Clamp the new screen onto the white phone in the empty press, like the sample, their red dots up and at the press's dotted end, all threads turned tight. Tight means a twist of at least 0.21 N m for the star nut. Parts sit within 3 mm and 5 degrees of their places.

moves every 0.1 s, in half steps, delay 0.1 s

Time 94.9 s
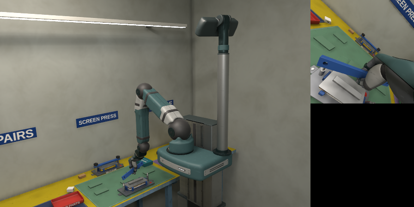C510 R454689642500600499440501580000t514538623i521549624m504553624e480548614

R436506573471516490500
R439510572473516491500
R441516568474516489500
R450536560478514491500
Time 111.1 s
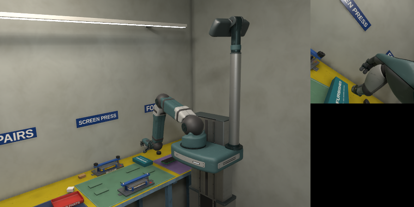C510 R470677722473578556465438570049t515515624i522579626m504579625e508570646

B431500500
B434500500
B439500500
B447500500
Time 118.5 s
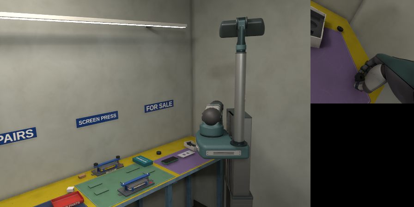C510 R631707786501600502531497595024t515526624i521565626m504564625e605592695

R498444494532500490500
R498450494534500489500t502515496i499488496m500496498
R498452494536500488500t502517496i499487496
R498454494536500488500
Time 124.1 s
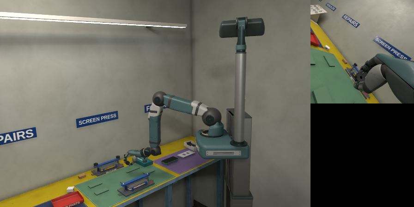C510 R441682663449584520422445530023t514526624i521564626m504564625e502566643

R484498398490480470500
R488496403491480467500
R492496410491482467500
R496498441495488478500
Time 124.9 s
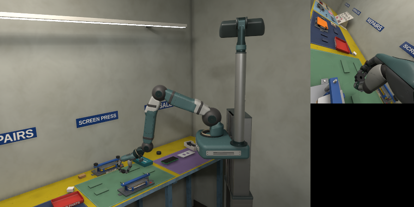C510 R438682634473596505405472516023t514525624i522564625m505564625e503554627

R499504433495486472500
R497516434496486468500
R499530456497492472500t504518496
R498534480497496478500
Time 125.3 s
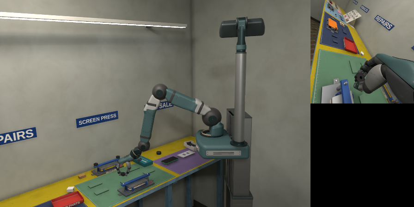C510 R439683624487599501401487510023t514525624i522564625m505564625e503552622

R498532492498498486500
R499518498499500492500
R500506500
R500500500500500500500
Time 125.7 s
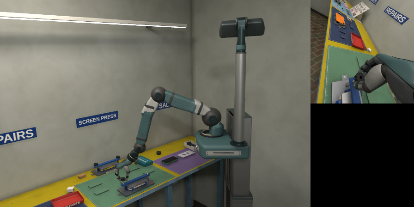C510 R439689622499600500400499508023t516526625i522564626m505564625e501555621

hold
hold
R500508500
R501516502
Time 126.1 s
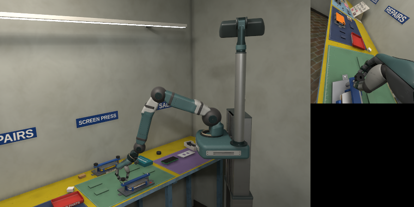C510 R439689622499600500400499508023t516526625i522564626m505564625e501555621

R501518502
R500514500
R500510500
R500508500
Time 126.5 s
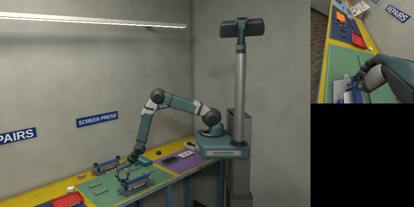C510 R439693622499600500400499508023t516526625i522564626m505564625e500558621

R500506500
R500504500
hold
hold
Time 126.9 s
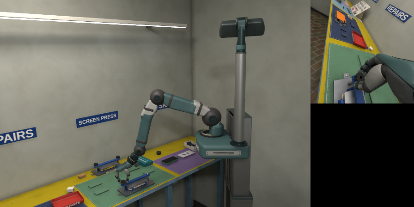C510 R439694622499600500400499508023t516526625i522564626m505564625e500559621

Rt501509498i499493498m500499500
Rt500501500i500500501m500499500
Rt500498500i500502500m500502500
Rt500496500i500504500m500504500
Rt500491500i500511499m500510500
Rt500487499i500516499m500515500
Rt500492500i500511500m500511500
R500500500i500505500
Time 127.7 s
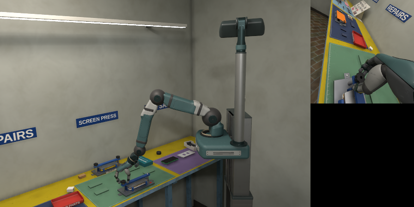C510 R439694622499600500400499508037t515519625i522572626m505571625e500559621

Rt500501500
Ri499499500
R494500502
R482498504499500498500
R473498494499498498500
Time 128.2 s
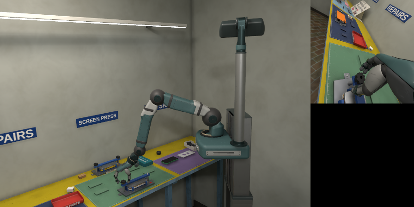C510 R439694622499600500400499508050t515514625i521580626m505579625e499559621

R466498473499494498500
R459500471
R446500490t502505500
R450500520501504502500t501507500
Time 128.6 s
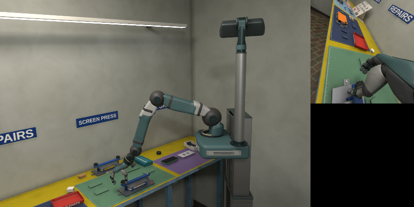C510 R433694619500600500400500506055t514509625i521579626m505579625e499562619

R472500549501508502500t497509500
R505500555500510500500t493507499
R539502542500508500500t491501499
R552502513500502500500t493496500
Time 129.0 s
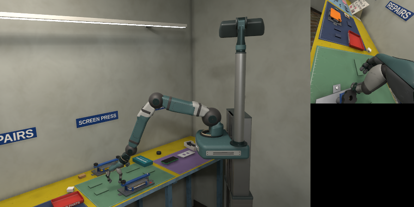C510 R426694625500600500401500510044t519521624i521579626m505579625e498564622

R551502477502496499500t496493500
R528500455500492500500t499493501
R499500446500490500500t504493501
R469500457500492500500t508496501
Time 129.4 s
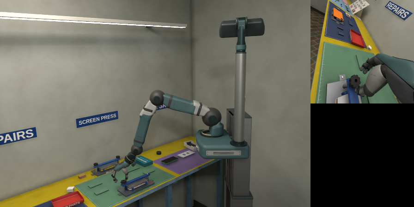C510 R435694624500600500400500509049t506516623i521579626m505579625e499561622

R448500483t510502501
R448500515500502500500t508508500
R464500543501508502500t502512500
R496500554501510502500t496512500
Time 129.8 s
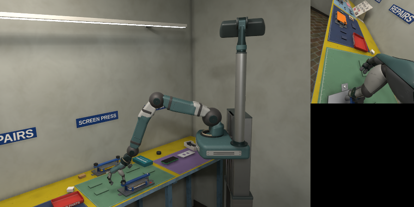C510 R428694619501600500400500506058t521506625i521579626m505579625e498564619

R530500549500508500500t491507500
R550502520t492499500
R554504485500498500500t493493500
R536504455500492500500t496490501
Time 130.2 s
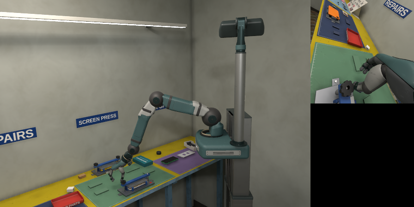C510 R430694628500600500401500512040t516524623i521579626m505579625e499562624

R507504443500488500500t501489501
R476500453500490500500t508493501
R450500476t511500501
R446500509498502501500t509506501
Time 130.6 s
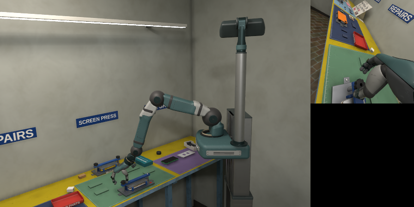C510 R434694619500600500400500505057t509507624i521579626m505579625e499562619

R460500540498508501500t504510500
R490498554501510502500t498512500
R523500553501508502500t494508500
R548504526t492500500
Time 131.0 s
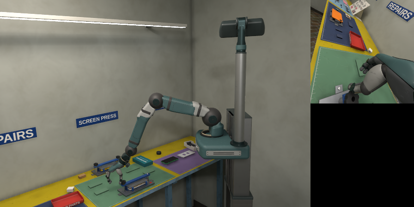C510 R426694624500600500400500510047t526518624i521579626m505579625e498564622

R556504492t491494500
R541504459499494498500t493490501
R514504441501488497500t498488501
R481502447500490500500t506490501
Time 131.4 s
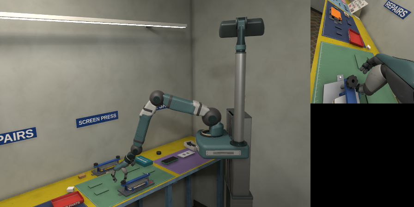C510 R434694625500600500401500510044t507521623i521579626m505579625e499561622

R455500471501494502500t509497501
R447500505500500500500t509504501
R455500536500506500500t505509501
R481500552499510503500t499513500
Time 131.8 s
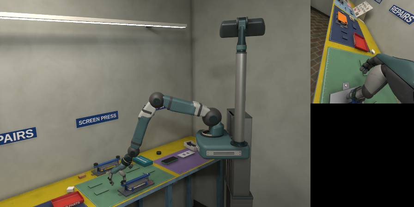C510 R429695619501600500400501505062t518502624i521579626m505579625e498564619

R513500555501510502500t492514500
R541502535t485509500
R558504503t486499501
R546502466500494500500t490494501
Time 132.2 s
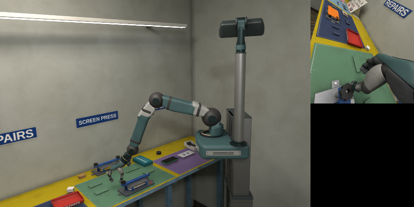C510 R429694628500600500401500512040t520524623i521579626m505579625e498563624

R519502441500488500500t495491501
R510500453t502491501
R521498487500498500500t507497501
R526496510t509501500
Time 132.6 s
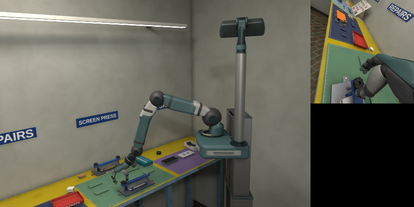C510 R435695621500600500400500507052t505512624i521579626m505579625e499561620

R518496515500504500500t506501500
R506498506t505501500
Rt502501500
hold
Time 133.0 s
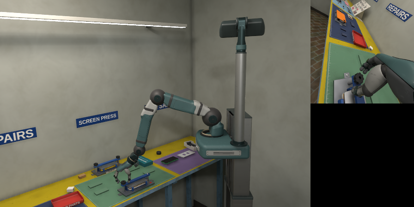C510 R439694622500600500400500508051t514513624i521579626m505579625e500559621

R500500500506492500500t500503500i500498500m500499500
R499500498515478500500t501512499i500492499m500496499
R500502494528460502500t500504500i500497500m500498500
R503502491542444505500t501514498i500491499m500494499
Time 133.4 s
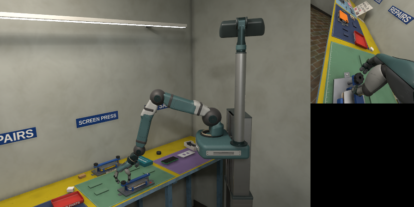C510 R439694622500600504400500502046t515517624i521577625m505578625e499559620

R506502492550434511500t500497500i500501500m500499500
R508504493554432518500
R506504494543448518500t499496501i500497501m499496501
R503502497525474511500t499498501i500496501m499496501
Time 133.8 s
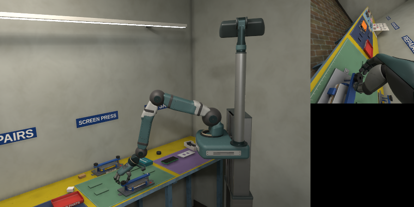C510 R439694622484593534408499460038t516521624i521574625m505575625e499560618

R500500500508492504500t500499500m500496500
R500500500t500499500i500493500m500495500
Ri500493500m500494500
Ri500493499
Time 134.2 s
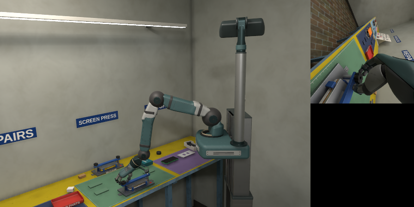C510 R439694622475588541414500449036t515519624i521569626m504570625e498561617

Ri500498499m500495500
Rm500494500
hold
Rt500504500i500495499m500499499
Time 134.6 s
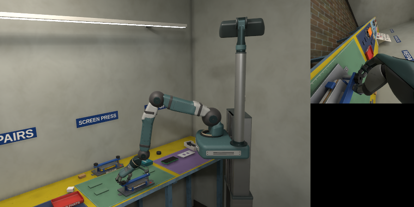C510 R439694621475588541414500449032t515519624i521567626m504564626e498561617

Rt501514497i500489497m500496497
Rt502525494i499483495m501492496
Rt503529491i499479493m501490496
Ri499479492m501490496
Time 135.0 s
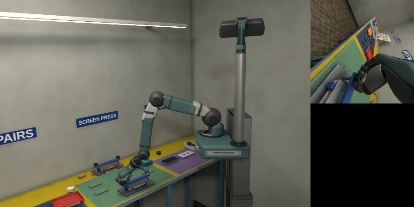C510 R439695621475588541414500449024t516524623i521565625m504563625e498561617

R499498504486516494500t502527491i499478492m500488496
R496496508461544483500m500488495
R495496510445566480500
R495496512440578484500
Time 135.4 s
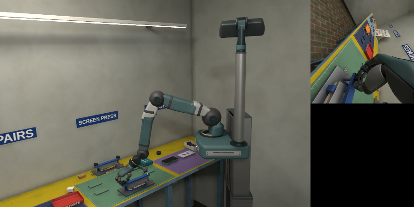C510 R439694621484593533408499460023t515525624i521564625m504563625e499560618

R500498513439580492500
R502498514442582502500
R506500513442580510500
R510500511441580519500
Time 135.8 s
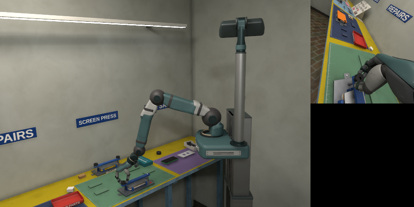C510 R438694622498600496401499514022t514525624i521563625m503562624e499560621

R511502509440576530500t504528490m501490497
R515504508438572541500
R514504506449554537500
R509502503471528522500t508527491i498479491
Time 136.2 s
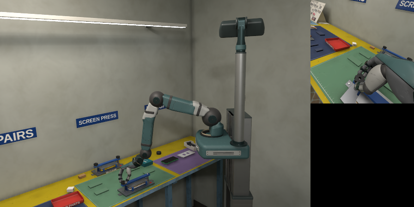C510 R439694623469588464422498563022t512526623i522563626m503562624e498564624

R504502501490510507500
hold
Rt510527491
Rt505514496i500489496m501494498
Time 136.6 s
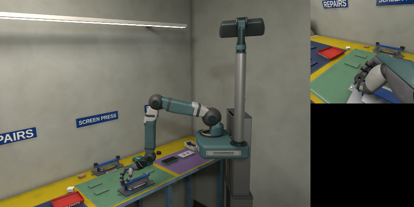C510 R439694623456579458431499572022t511526623i520563626m503563625e497567625

Rt499500500i501500500m500499500
Rt500498500i500502500m500502500
Rt500496500i499504500m500504500
Rt502491500i499512500m500510500
Rt503491501i500512499m500513500
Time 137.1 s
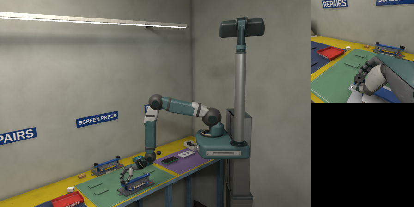C510 R439694623456579458431500572028t510523623i520567626m503566625e497567625

Rt503496501i501508499m500509500
Rt503500501i501502500m501503500
R497498499510490491500i500499500
R493496498528472476500
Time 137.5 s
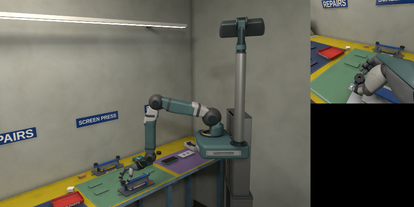C510 R439694623456579458431500572045t513517624i521577625m504576625e497567625

R490494495546450466500i500499500
R489496493558432465500
R491496490564420469500
R494498487565414479500
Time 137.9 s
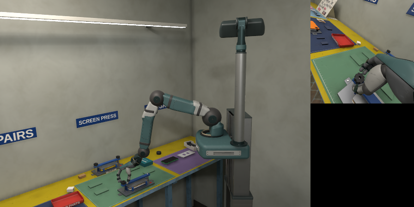C510 R439694622489597478409499541043t515518625i521576625m504575625e499561623

R498498488564412490500
R502500487565412500500
R505502488564416509500
R507504489562424518500
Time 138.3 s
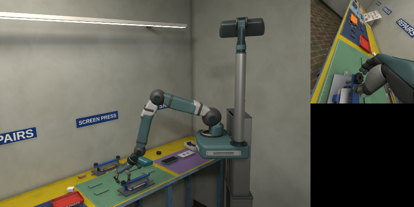C510 R439694622497599515401499487043t515518625i521575625m504575625e499559619

R508504493548446518500t501506500i500495500m500495500
R505502496525474511500
Ri500495500m500495500
R498500501500500500500t500505500i500495500m500495500
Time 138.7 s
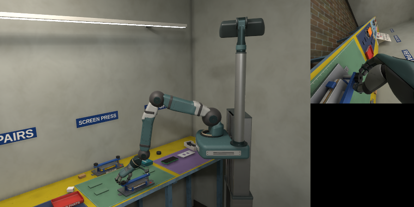C510 R439694621475588541414500449034t515522625i521571625m504571625e499561617

Rt500504500i500495500m500495500
R500500500t499500500i500495500m500495500
Rt500499500i500497500m500495500
Ri500500499m500495500
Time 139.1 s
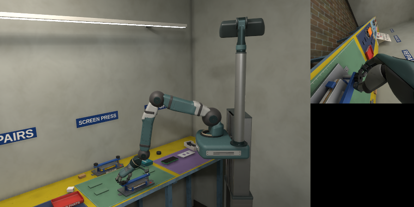C510 R439694621476588541414500449028t515523625i521567626m504565625e499561617

Rt500503500i500498500m499500500
Rt501515497i500491498m500498499
Rt502524493i499485496m500495497
Rt502524493i499485495m500493497
R497498503486514494500i499484495m500492497
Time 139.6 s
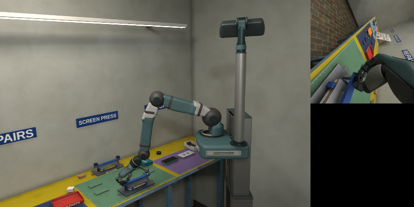C510 R439694621476588541414500449024t515526625i521566626m504565625e499561617

R494496506463542484500
R490496509445566480500m501492497
R494496513438578484500t504526492i499483495m501491497
R496498514439580494500t506529490i499482494m501490497
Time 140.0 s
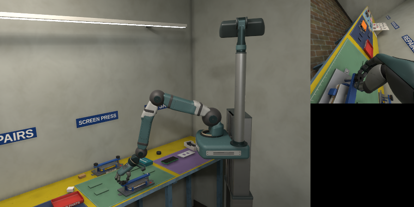C510 R439694621492596525404499472023t512526624i522564625m504564625e499560618

R500498515442582502500t508532488i498481493m500489496
R503500516442580510500t511532488
R507500515443578518500m500488495
R509502514440576530500t514530488i497481492
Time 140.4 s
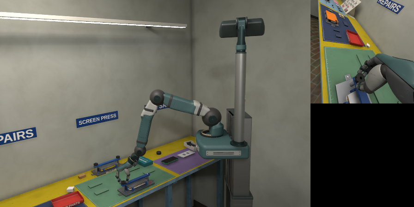C510 R439694621495599486404499528021t508528624i523563626m504565625e499560622

R513504513438572541500t516530489
R511504509452554539500
R506502506473528521500t520528490
Rt522528490i498479491m501487495
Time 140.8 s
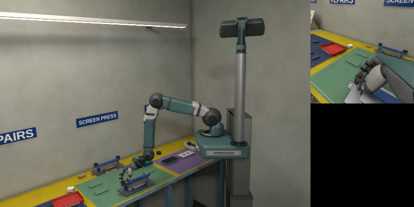C510 R439694622460582459428499569020t504530622i522564626m503565625e498566624

hold
Rt523529489
Rt512515497i499490497m500493498
Rt499500500i501503502m500499500
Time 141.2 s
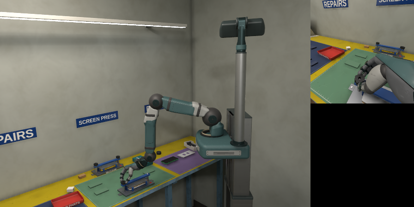C510 R439693623456579458430500572018t505530623i521560624m504565625e497567624

Rt499498500i501506502m500502500
Rt500496500i500508501m500504499
Rt504490501i500517501m500510499
R498506501500500500500t509488501i500519500m500510499
Rt509492501i499517500m500506500
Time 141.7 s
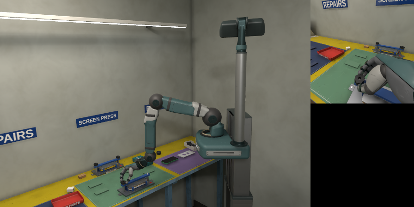C510 R439693623456579458431500572028t504525623i522566625m504570625e497567624

Rt507497501i500503500
R503500501i500497500
R502500499t502501500
R497500499510490491500t502501500i500497500
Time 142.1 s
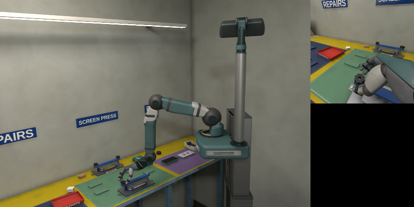C510 R439694623456579458431500572045t513517624i521578625m504576625e497567625

R492498496528472476500
R490496495546450466500
R489494493558432465500
R493496490564420469500
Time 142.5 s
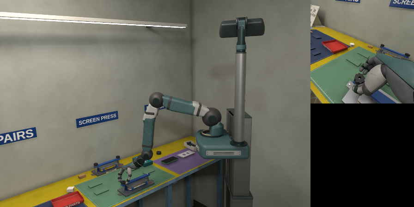C510 R439694623474591466419499558042t515518624i521575625m504576625e498563624

R494498489564414477500
R498498488566412489500
R502500487565410500500
R506502487564416511500
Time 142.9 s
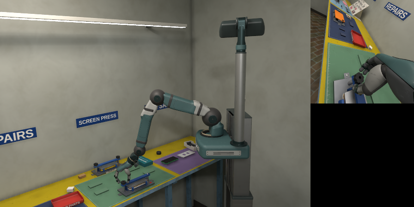C510 R439694622499600504400499503042t515518624i521575625m504576625e499559621

R507504489561426518500
R508504491546446519500t500504500i500495500m501495500
R503504497525472511500
Rt500504500i500495500m500495500
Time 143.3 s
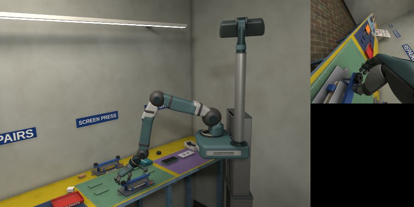C510 R439694621478589539412499452041t515519624i521574625m504575625e499561617

Rt500504500i500495500m500495500
Ri500495500m500495500
Rt500504500i500495500m500495500
Rt500504500i500495500m500495500
